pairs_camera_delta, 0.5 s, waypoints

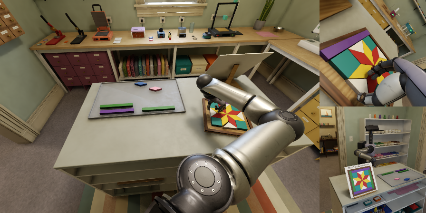R 297 14 673, 0 68 73, 99 12 -12, 39, tips 12 13 105, 20 65 106, 6 65 106, -9 34 56. Base. Head -50 47. Camera 555, 0 -68 -73

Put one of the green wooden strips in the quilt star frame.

position x=-124 y=-27 z=-9 rotation rx=+0.0 ry=-15.5 rz=-16.9 grip=-8 thumb thumb_x=+0 thumb_y=+6 thumb_z=+0 index index_x=+0 index_y=-5 index_z=+0 middle middle_x=+0 middle_y=-4 middle_z=-1 ring ring_x=+0 ring_y=+0 ring_z=+0 | base forward=+0 left=+0 turn_left=+0.0
